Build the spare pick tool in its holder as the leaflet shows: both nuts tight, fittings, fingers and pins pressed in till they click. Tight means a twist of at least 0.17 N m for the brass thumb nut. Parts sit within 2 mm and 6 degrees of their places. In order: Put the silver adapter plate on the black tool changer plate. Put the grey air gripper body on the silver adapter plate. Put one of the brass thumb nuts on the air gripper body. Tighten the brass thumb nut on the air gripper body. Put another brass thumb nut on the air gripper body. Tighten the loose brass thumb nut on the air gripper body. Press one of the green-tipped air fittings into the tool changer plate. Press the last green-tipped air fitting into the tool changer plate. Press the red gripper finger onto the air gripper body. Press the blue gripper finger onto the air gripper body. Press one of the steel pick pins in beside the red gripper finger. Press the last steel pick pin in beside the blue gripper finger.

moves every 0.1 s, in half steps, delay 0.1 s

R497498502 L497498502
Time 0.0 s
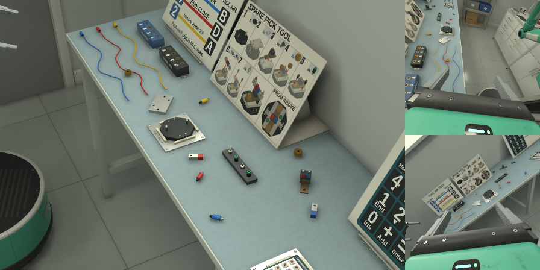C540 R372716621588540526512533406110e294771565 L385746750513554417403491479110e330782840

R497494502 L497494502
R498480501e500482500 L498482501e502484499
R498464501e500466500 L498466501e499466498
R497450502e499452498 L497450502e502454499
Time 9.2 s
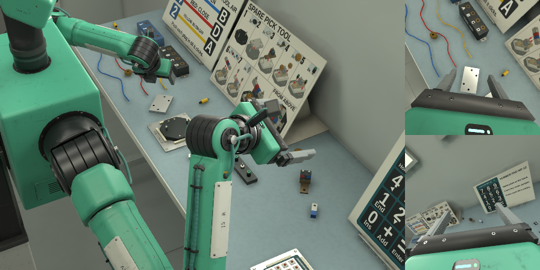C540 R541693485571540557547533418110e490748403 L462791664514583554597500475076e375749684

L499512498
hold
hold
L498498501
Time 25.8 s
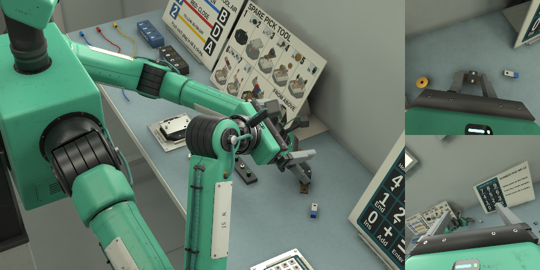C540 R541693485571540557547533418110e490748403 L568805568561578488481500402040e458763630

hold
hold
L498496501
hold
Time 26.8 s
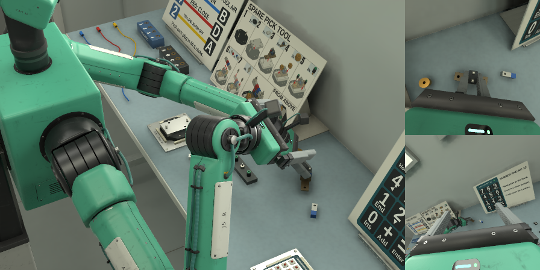C540 R541693485571540557547534418110e490748403 L568800568561578488481500402019e458761632

L445448533500514500500
L423470547500522500500
L410488557500526500500e436494590
L404496558500528500500
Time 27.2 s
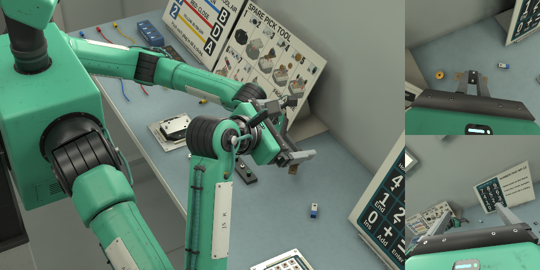C540 R541693485571540557547534418110e490748403 L558792574560578483472500404019e452759643

L403498556500530500500
L403500556498530501500
L402500559498528501500
L402500559500528500500
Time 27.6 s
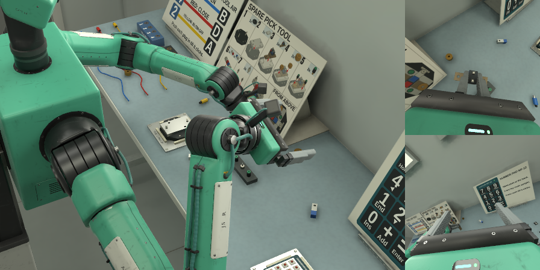C540 R541693485571540557547534418110e490748403 L536791588555578469451500413019e430757666

L402500559501530502500
L402498559501530502500
L404498558498528501500
L404500558498528501500e405464548
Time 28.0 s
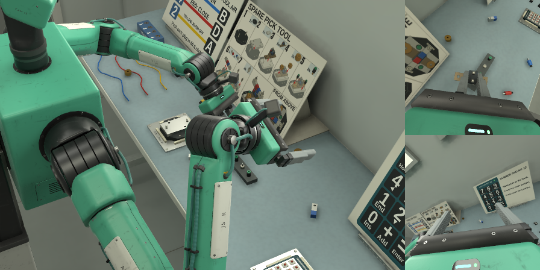C540 R541693485571540557547534418110e490748403 L516791601547578459434501425019e410752678

L402500559498528501500
L402498559500528500500
L402500559500528500500
L406500557498528501500
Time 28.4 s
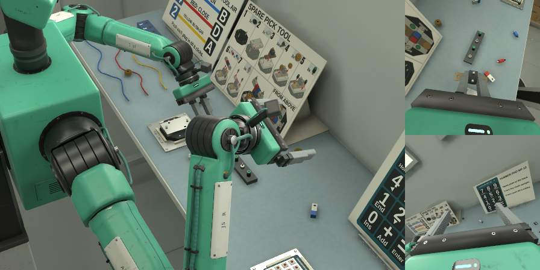C540 R541693485571540557547534418110e490748403 L495791613538578451420501440019e389744686

L416500551498524501500
L430502542500520500500
L450504530500514500500
L466506518500510500500
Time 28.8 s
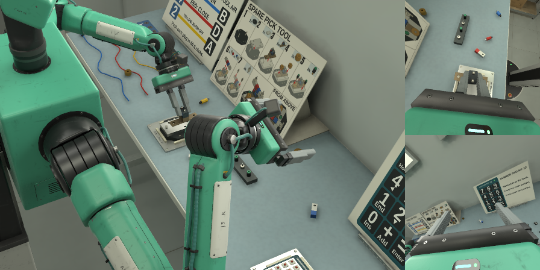C540 R540693485571540557547533418110e490748403 L479792623530578445412500453019e375738688

L482508509
L493508504500502500500
L497504502
hold
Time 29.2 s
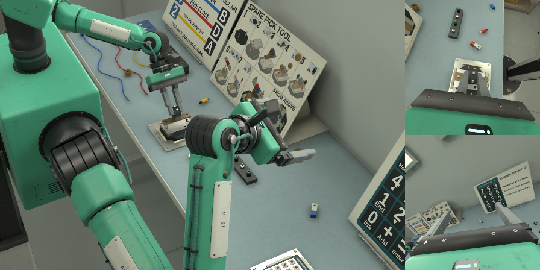C540 R541693485571540557547533418110e490748403 L476793625528578444410500456019e373738688

hold
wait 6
L499498498
hold
L499498498
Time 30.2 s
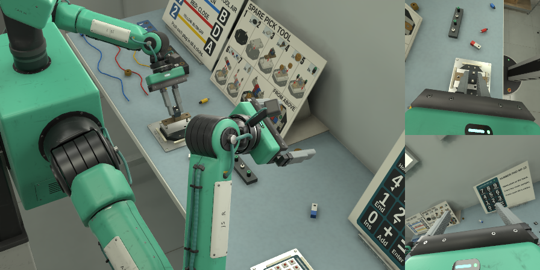C540 R541693485571540557547533418110e490748403 L476793625528578444410500456019e373738688

hold
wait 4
L498504501499498503500
L498508501
L498508501
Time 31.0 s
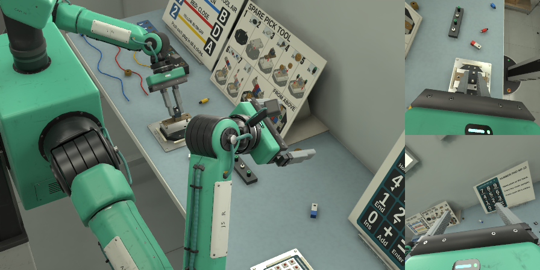C540 R541693485571540557547533418110e490748403 L476794625527578444410499456019e374738688

L498506501
L498506501
L497506499
L497504499
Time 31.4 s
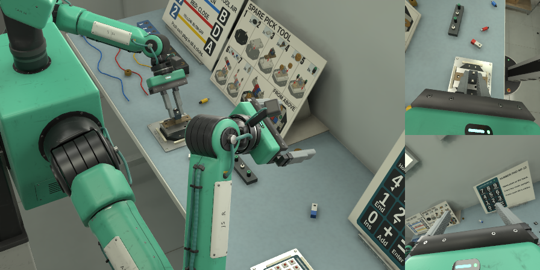C540 R541693485571540557547533418110e490748403 L476796625527578444411499455019e374739687

L497504499
L498506501
L498506501
L497506499
